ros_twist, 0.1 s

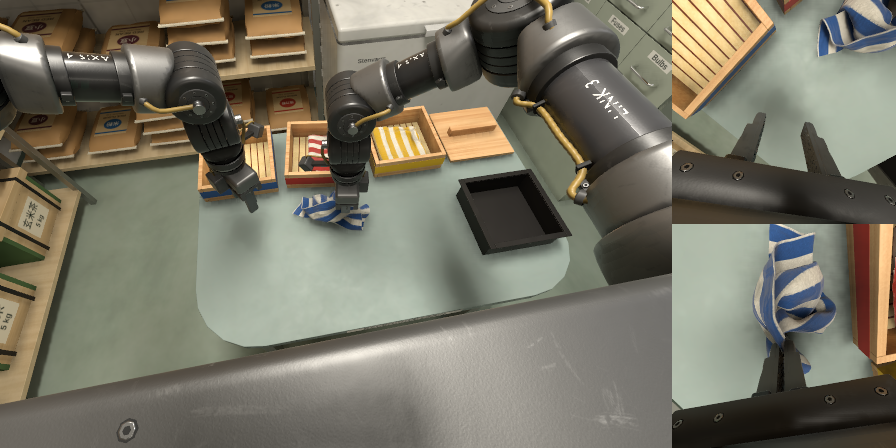R 500 -106 65, 0 0 -100, 98 -18 0, 4. L 522 114 122, 0 1 -100, -82 -57 0, 44. Camera 116 -12 682, 48 -9 -87, -18 -98 0

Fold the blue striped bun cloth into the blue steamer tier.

right_twist: {linear: {x: -0.001, y: -0.015, z: -0.034}, angular: {x: 0.00, y: 0.00, z: 0.00}}
right_gripper: {position: 0.002}
left_twist: {linear: {x: 0.003, y: -0.036, z: 0.004}, angular: {x: 0.00, y: 0.00, z: 0.00}}
left_gripper: {position: 0.044}
